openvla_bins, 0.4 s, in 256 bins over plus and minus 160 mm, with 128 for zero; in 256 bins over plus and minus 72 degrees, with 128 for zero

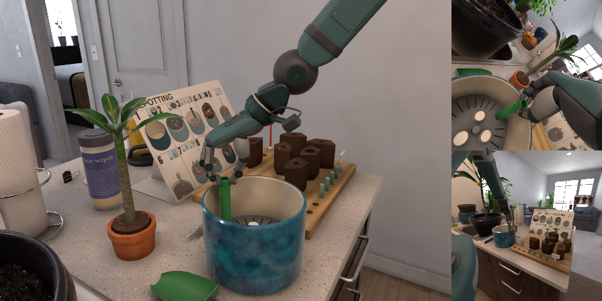R -1 54 637, -3 91 42, -100 -6 5, 15, tips 14 32 124, 24 62 125, 6 63 125. Base. Camera 1358, -3 -93 -36

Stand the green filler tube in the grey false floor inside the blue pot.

128 128 128 128 128 128 77 128 115 129 129 137 128 128 139 130 128 128 128
